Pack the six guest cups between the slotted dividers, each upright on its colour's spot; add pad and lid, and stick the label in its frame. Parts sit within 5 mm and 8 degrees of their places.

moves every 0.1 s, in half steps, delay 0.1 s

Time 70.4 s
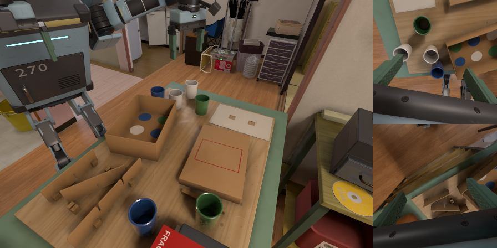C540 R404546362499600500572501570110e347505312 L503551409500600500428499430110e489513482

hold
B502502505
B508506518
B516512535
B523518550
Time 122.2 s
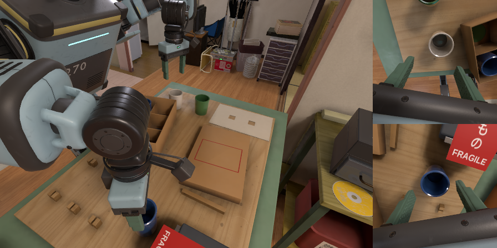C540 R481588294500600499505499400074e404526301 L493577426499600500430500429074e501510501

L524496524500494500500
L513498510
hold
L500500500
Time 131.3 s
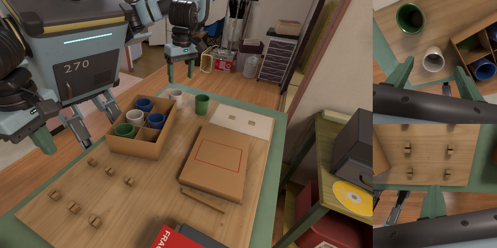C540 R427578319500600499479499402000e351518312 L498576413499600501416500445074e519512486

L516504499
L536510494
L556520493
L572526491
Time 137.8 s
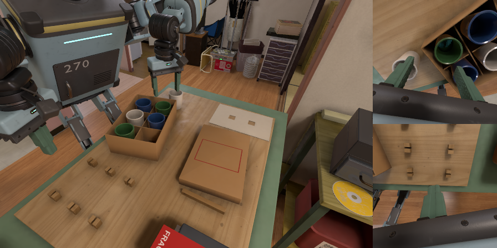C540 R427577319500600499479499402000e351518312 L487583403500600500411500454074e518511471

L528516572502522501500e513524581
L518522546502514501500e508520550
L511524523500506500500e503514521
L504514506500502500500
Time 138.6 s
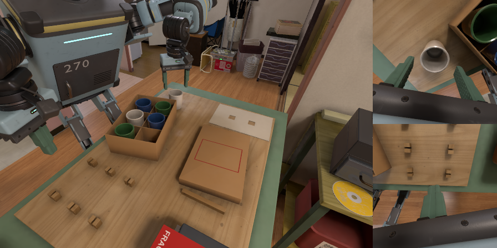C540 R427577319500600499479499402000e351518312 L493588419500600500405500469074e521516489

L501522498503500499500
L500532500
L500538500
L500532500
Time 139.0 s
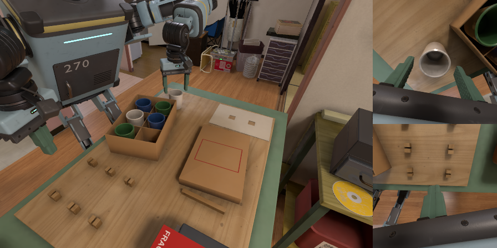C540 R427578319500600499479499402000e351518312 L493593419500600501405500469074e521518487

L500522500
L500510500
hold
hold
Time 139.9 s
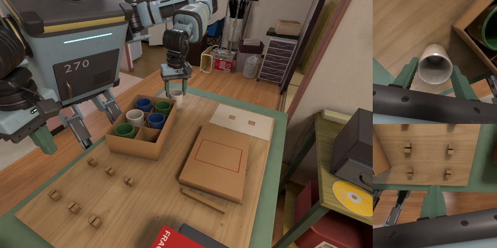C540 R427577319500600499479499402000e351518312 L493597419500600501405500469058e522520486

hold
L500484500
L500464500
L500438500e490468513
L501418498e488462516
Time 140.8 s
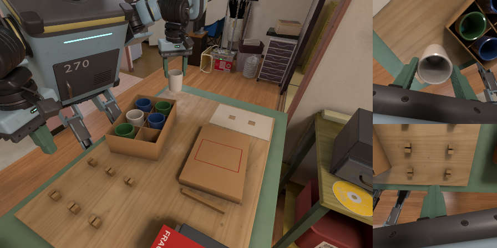C540 R427577319500600499479499402000e351518312 L493572416500600501405500468058e519511488

L475480407500488500500e484482405
L472492403500488500500e479486402
L472498403500490500500e474494402
L472500403500490500500e468496406
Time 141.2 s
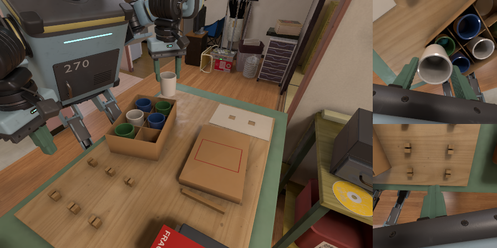C540 R427578319500600499479499402000e351518312 L487568395500600501408500460058e516508468

L473500402498488499500e463498408
L473500402498488499500e458502410
L473502402498488499500e454508413
L474506404498488499500e451514416
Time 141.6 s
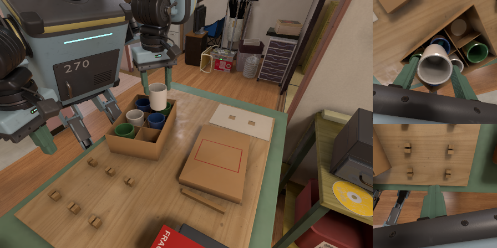C540 R427578319500600499479499402000e351518312 L480568374500600501412500452058e507507448

L476514414498490499500e453520425
L481522427498492499500e457524436
L489526453e473522459
L495524478500498500500e487514481
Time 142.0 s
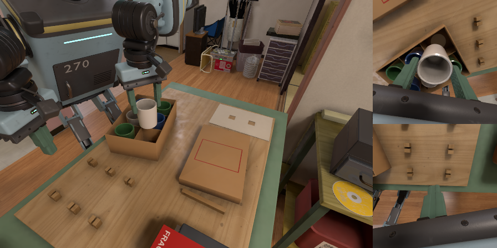C540 R427578319500600499479499402000e351518312 L475572356500600501416500446058e497512431

L501514494
hold
L500500500498500499500
hold
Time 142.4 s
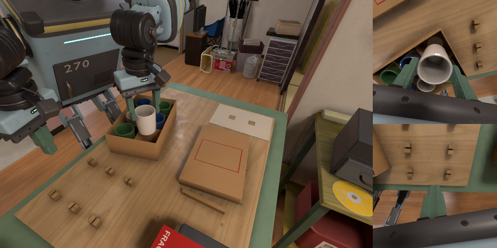C540 R427577319500600499479499402000e351518312 L475575355500600501416501446058e495514428

hold
L502514501
L502534501
L502556501
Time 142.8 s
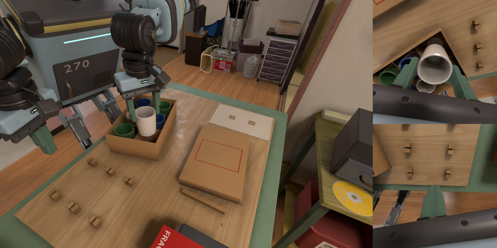C540 R427577319500600499479499402000e351518312 L475577355500600501416500446058e495514428

L499570502
L499570502
L500556500e503524495
L500538500e500514496
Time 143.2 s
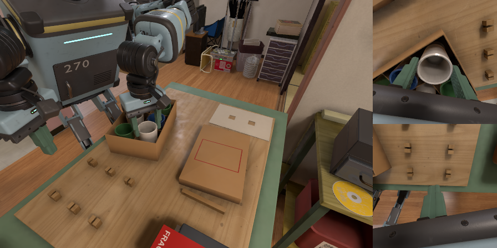C540 R427578319500600499479499402000e351518312 L475591355500600501416501446058e497522427

L500524500499500502507e502512496
L500510500
hold
hold
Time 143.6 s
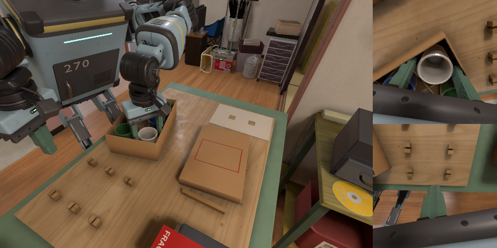C540 R427577319500600499479499402000e351518312 L475596355499600500416500446065e497524426

L500500500
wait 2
L500474500
L504450502
L525442512500508500500
L550450525500516500500
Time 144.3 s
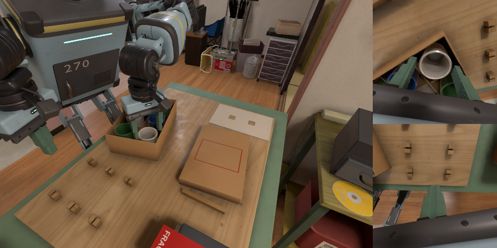C540 R427578319500600499479499402000e351518312 L476590355499600500416500446065e497522427

L572466535500524500500e534480546
L586484544500530500500
L591494546500530500500
L591498546502530501500
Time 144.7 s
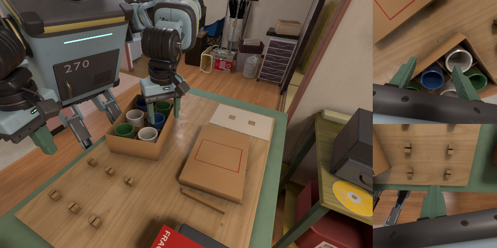C540 R427578319500600499479499402000e351518312 L490583362499600500408499461065e505518437

L592500544503532499500e532508550
L592502544501532498500e528506548
L591502546500530500500e527510546
L591500546500530500500e525512547
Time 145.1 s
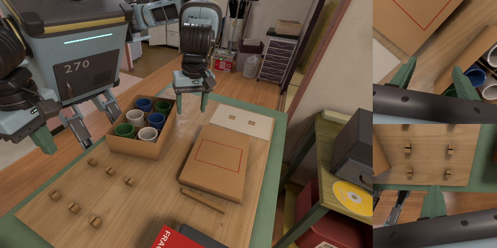C540 R427578319500600499479499402000e351518312 L510583372500600501401500484065e513520448

L591500546500532500500e521512540
L589500545500532500500e517512539
L592500544501530498500e514514531
L590500544501530498500e511512525
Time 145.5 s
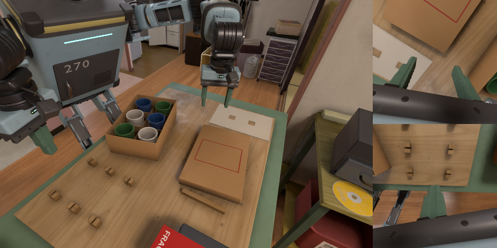C540 R427578319500600499479499402000e351518312 L530583382499600500400499508065e518523457

L591506546500532500500e510514520
L590508544500532500500e507514514
L586524542500530500500
L574544536500526500500
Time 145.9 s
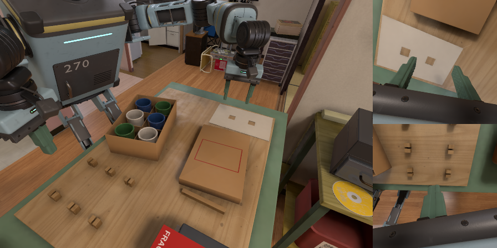C540 R427577319500600499479499402000e351518312 L551583392499600500405499531065e520526462

L546564524499516497500
L516572508
L502560501
L498538499500500500500
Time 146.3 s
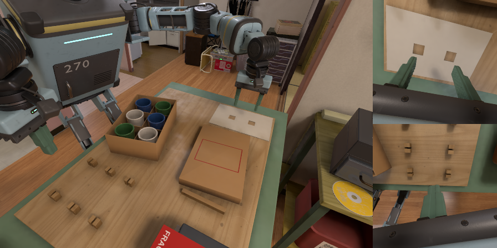C540 R427577319500600499479499402000e351518312 L561596397500600500409500542065e521535462

L498518499
hold
hold
L500514500
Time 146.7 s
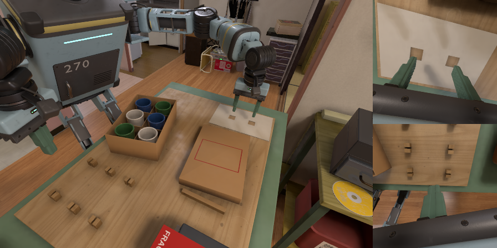C540 R427577319500600499479499402000e351518312 L561601397499600500409500542065e521537462

L500530500e500510496
L500536500e499508493
L500532500501500498500e500514496
L500528500e500514496
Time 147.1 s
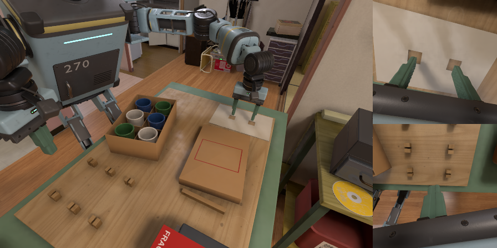C540 R427577319500600499479499402000e351518312 L561606397500600500409499542065e521539461

L500522500
L500510500
hold
hold
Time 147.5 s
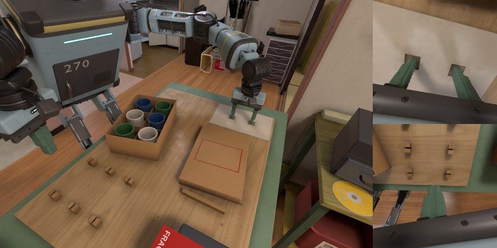C540 R427577319500600499479499402000e351518312 L561611397500600500409500542065e521541461

L500500500500500500486
hold
hold
hold
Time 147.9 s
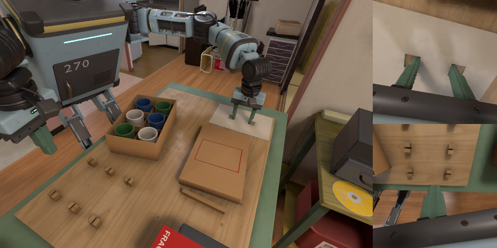C540 R427578319500600499479499402000e351518312 L561611397500600500409500542053e521541461

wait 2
L501482498
L501460498
L500432500
L497414501500502500500
